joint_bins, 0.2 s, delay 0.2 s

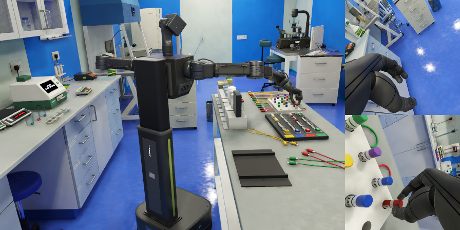R joints 88 57 -109 60 53 -64 52, 574 -583 55, -28 -33 -90, 76 -65 0, 5, tips 13 26 104, 13 52 105, 6 37 62, -8 34 56, -18 32 50. L joints 79 126 -87 133 56 -62 66, 281 532 135, 0 0 -100, -67 -74 0, 36, tips 13 -15 105, 20 -64 105, 6 -64 105, -8 -34 55, -18 -33 50. Torso joints 746. Base. Camera -1220 -1184 614, 69 64 -32, 66 -75 -6

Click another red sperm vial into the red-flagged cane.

128 128 128 127 128 128 128 6 128 127 129 128 129 129 128 128 129 128 128 128 128 128 128 128 128 128 128 128 128 128 114 128 128 128 128 128 128 128 128 128 128 128 128 128 128 128 128 128 128 128
